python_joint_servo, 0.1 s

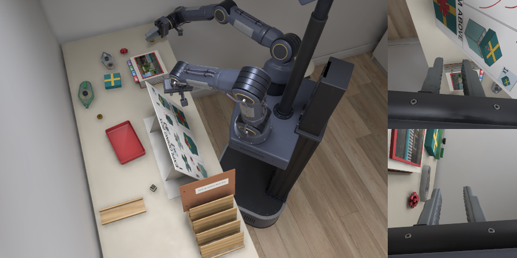R joints 15 83 -12 32 83 78 -43, 738 -142 104, 38 92 -7, -18 15 97, 30. L joints -1 2 1 120 -8 43 -50, 400 197 228, 27 -25 -93, 80 59 8, 26. Torso joints 579. Base. Camera -51 975 1394, 22 -47 -85, -90 -43 0
right.servo_j([0.253, 1.455, -0.207, 0.553, 1.454, 1.362, -0.753])
right.gripper.move(0.030)
left.servo_j([-0.022, 0.036, 0.013, 2.088, -0.142, 0.751, -0.876])
left.gripper.move(0.026)
torso.move(0.579)
base.move(0.000, 0.000, 0.000)

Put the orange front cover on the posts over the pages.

right.servo_j([0.253, 1.455, -0.207, 0.554, 1.455, 1.360, -0.753])
left.servo_j([0.031, -0.114, -0.036, 2.122, -0.141, 0.867, -0.717])
